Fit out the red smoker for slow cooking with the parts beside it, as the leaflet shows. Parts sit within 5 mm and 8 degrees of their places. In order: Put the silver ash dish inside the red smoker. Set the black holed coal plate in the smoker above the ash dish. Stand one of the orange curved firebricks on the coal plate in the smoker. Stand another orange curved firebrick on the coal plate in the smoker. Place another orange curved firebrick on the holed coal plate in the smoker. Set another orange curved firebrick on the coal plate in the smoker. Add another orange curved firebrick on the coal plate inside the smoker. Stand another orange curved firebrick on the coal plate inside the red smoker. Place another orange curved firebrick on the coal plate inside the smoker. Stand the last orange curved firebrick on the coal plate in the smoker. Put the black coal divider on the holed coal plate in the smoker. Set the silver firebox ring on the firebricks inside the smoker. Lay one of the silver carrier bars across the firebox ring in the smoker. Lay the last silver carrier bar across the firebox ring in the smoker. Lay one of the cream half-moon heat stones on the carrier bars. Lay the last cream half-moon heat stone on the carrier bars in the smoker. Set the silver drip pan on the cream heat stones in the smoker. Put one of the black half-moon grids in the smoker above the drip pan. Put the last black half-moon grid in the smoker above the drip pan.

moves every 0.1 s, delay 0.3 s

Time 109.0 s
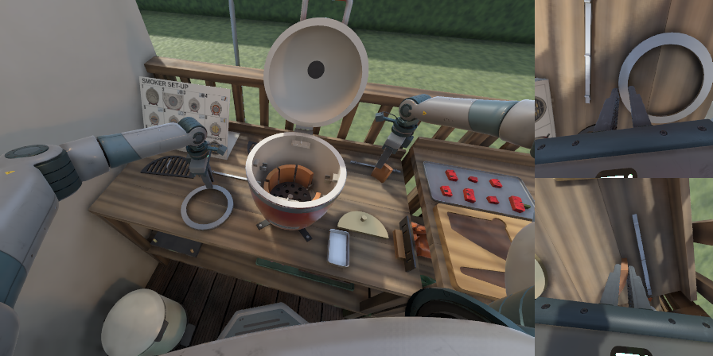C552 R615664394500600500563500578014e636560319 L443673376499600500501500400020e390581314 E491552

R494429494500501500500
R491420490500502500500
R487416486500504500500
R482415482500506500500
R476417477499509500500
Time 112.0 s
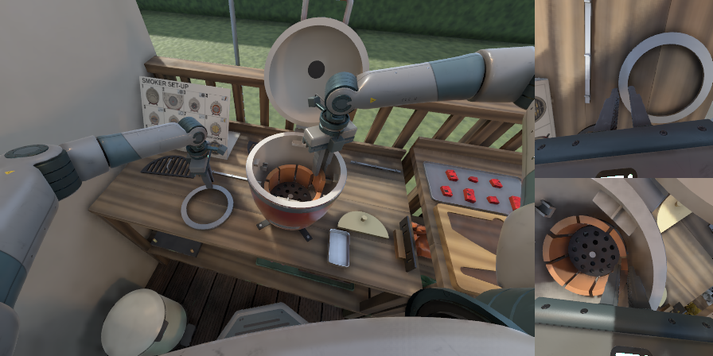C552 R541632358500600500594500533014e619541333 L444673376499600500501500400020e390581314 E491552

hold
R499500499
R499503499500499500500
R500507499
R500511499
R499514499
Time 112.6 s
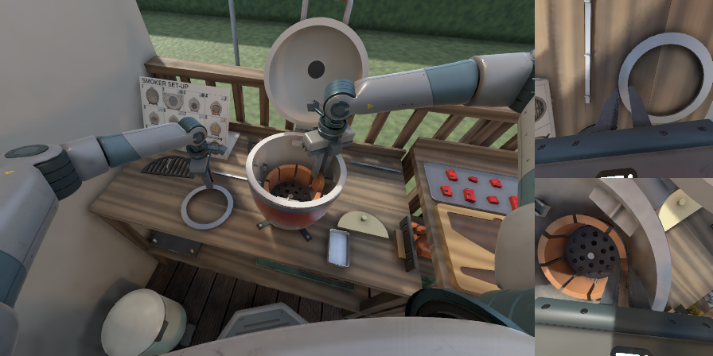C552 R541635358500600500594500533014e619543334 L443673376499600500501500400020e390581314 E491552

R498515499
R498515499
R498514499e494508504
R498509499e496504503
Re497502502
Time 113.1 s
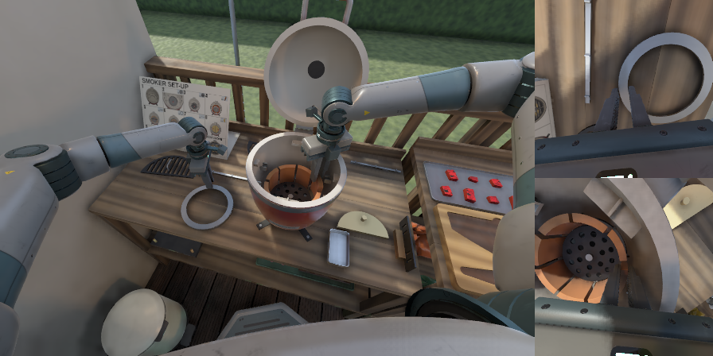C552 R541639358500600500594500534014e618546334 L443673376499600500501500400020e390581314 E491552

hold
hold
hold
hold
R500499499
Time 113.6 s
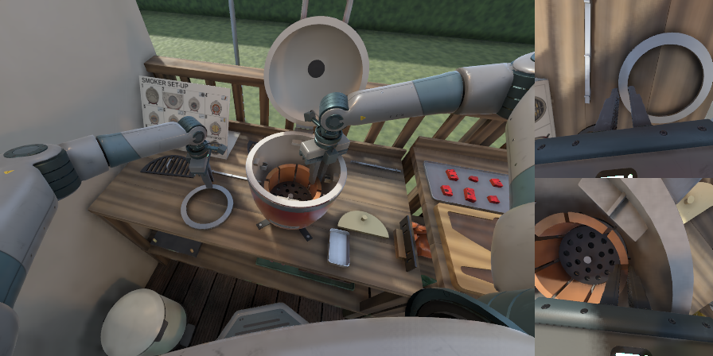C552 R541643358500600500594500534014e617547335 L443672376499600500501500400020e390581315 E491552

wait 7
R500499499500500500510
R500499499500500500506
hold
hold
hold
hold
hold
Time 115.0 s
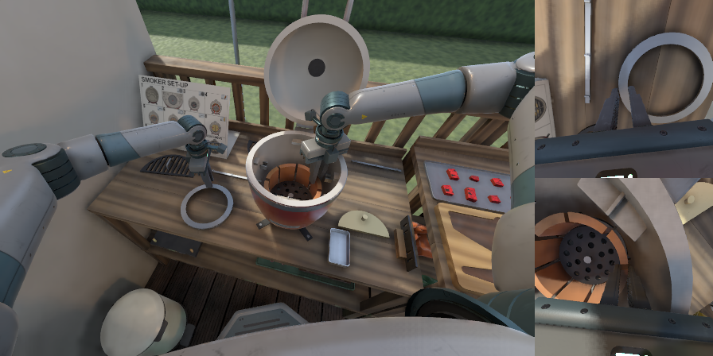C552 R541642358500600500594500534019e618546335 L444671376499600500501500400020e390580314 E491552

hold
R499496499
R499485499
R499471498
R499453495500502499500
R497439490500504499500e502468495
